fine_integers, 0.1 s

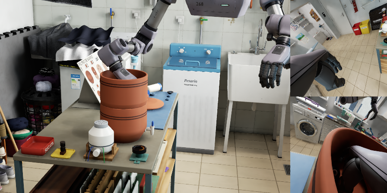R 346 -294 198, -14 1 -99, 11 99 0, 24, tips 16 19 109, 23 73 110, 5 44 74, -11 40 66, -27 38 59. L 530 350 386, 0 0 -100, -94 35 0, 24, tips 15 -27 125, 22 -67 126, 5 -67 125, -13 -66 121, -32 -68 109. Base. Camera 1981 549 754, -87 -41 -29, -43 90 2
34642,-29422,19779,-1591,-29922,-69,2406,1565,1928,10854,2328,7308,10988,500,4360,7383,-1133,4026,6566,-2706,3767,5923,53009,35025,38632,-17958,25775,77,2418,1514,-2749,12455,2222,-6667,12553,500,-6668,12544,-1251,-6641,12128,-3238,-6759,10907,0,0,0

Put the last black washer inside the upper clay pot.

34645,-29429,23771,-1597,-29913,-87,2366,1577,1935,10855,2291,7318,10982,500,4358,7420,-1144,4012,6529,-2707,3767,5958,53011,35022,38634,-17957,25772,80,2423,1517,-2752,12454,2243,-6737,12559,500,-6736,12518,-1277,-6634,12131,-3255,-6741,10906,0,2,0
